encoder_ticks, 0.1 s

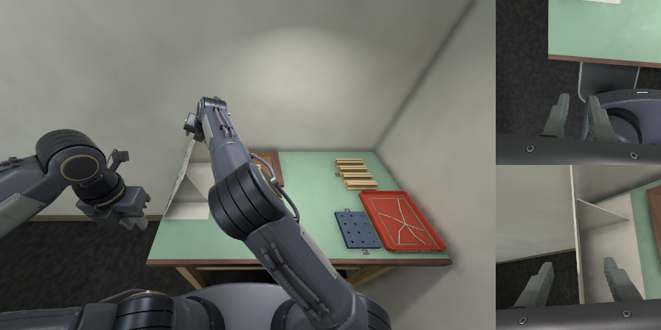R joints -61 65 -58 56 52 50 18, 617 195 1147, 50 43 -75, 0 -87 -50, 60. L joints -79 -33 -42 117 -36 102 41, 258 271 1157, 0 -1 -100, 0 -100 1, 22. Torso joints 558. Base. Head 0 46. Camera 53 3 1573, 70 0 -72, 0 -100 0
1350,2788,1383,2687,2643,2612,2249,60,1147,1672,1568,3376,1633,3212,2509,22,558,0,0,2048,2047,2570

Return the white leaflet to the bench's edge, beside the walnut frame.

1377,2822,1397,2648,2649,2601,2258,60,1148,1672,1569,3376,1634,3213,2510,22,558,0,0,2048,2049,2570
